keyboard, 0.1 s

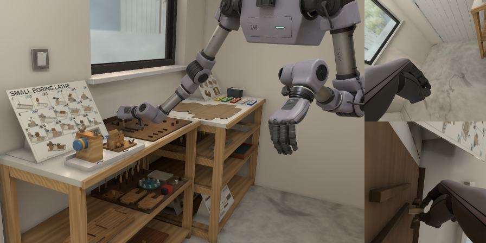R -298 446 1724, -20 49 85, -97 -21 -11, 0, tips 14 35 124, 21 55 125, 5 44 68, -11 40 61, -27 38 55. L 283 280 841, 12 99 -11, 84 -4 54, 0, tips 14 -41 123, 21 -51 125, 5 -50 125, -11 -51 122, -29 -52 109. Base. Camera 493, 1 25 97, 100 -4 0

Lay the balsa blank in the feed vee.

R> r1
